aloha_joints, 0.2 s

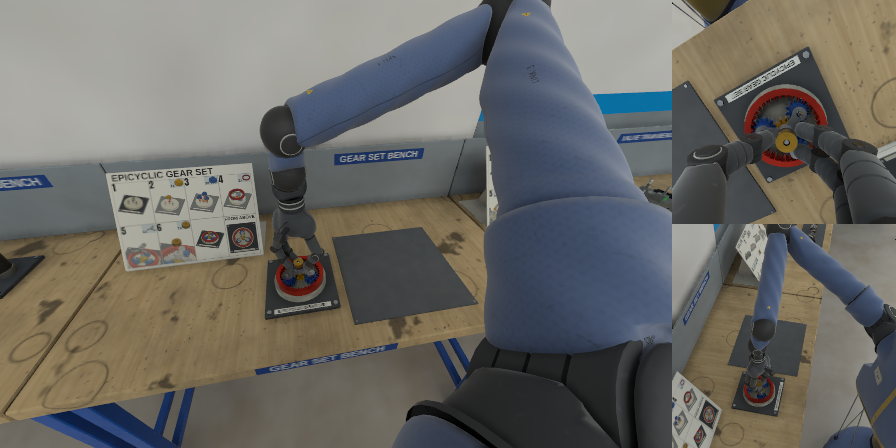R joints -53 137 54 129 -67 14 135, 595 -232 91, 0 0 -100, 81 59 0, 26, tips 0 -25 176, 15 24 178, -15 24 178. Torso joints 612. Head -33 37. Camera 129 -53 588, 67 -43 -60, -54 -84 0
[-0.927, 2.392, 0.938, 2.258, -1.162, 0.250, 2.354, 0.17, 0.000, -0.025, 0.176, 0.015, 0.024, 0.178, -0.015, 0.024, 0.178, 0.612, -0.572, 0.641]

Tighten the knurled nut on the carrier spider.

[-0.915, 2.397, 0.922, 2.256, -1.150, 0.254, 1.941, 0.24, 0.000, -0.029, 0.176, 0.015, 0.028, 0.178, -0.015, 0.030, 0.178, 0.612, -0.571, 0.641]
